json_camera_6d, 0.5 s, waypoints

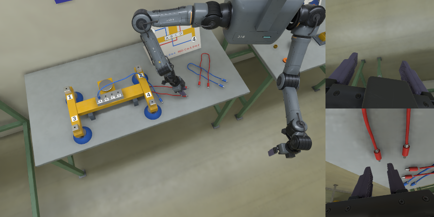R 143 -115 1463, 49 40 77, 7 -90 42, 34. L 658 253 1216, -1 43 90, -100 0 -1, 94. Base. Camera 1335, 1 -43 -90
{"right": {"position": [0.143, -0.115, 1.463], "rotation": [-0.870, 0.153, 0.469, 0.070, -0.903, 0.425], "gripper": 0.034}, "left": {"position": [0.658, 0.253, 1.216], "rotation": [0.006, 0.902, -0.432, -1.000, 0.001, -0.013], "gripper": 0.094}, "base": [0.000, 0.000, 0.000]}

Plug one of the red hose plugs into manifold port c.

{"right": {"position": [0.142, -0.094, 1.505], "rotation": [-0.898, 0.132, 0.420, 0.068, -0.901, 0.428], "gripper": 0.034}, "left": {"position": [0.658, 0.253, 1.216], "rotation": [0.006, 0.902, -0.432, -1.000, 0.000, -0.013], "gripper": 0.094}, "base": [0.000, 0.000, 0.000]}
